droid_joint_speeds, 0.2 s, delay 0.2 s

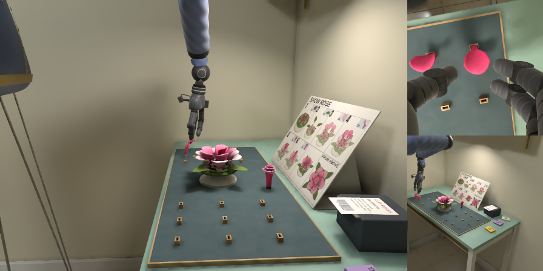R joints 89 -3 -116 74 -60 13 109, 741 232 900, -12 10 -99, 49 87 3, 44, tips 0 -34 177, 15 33 178, -15 32 178. Torso joints 851. Base. Camera 435 -926 1174, 28 93 -23, 96 -29 -2

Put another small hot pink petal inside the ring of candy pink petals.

[-0.06, -0.02, -0.02, -0.09, 0.01, 0.04, -0.06, 0.71, 0.000, 0.000, 0.000, 0.000, 0.000, 0.000, 0.000, 0.000, 0.000, 0.000, 0.000, 0.000, 0.00]
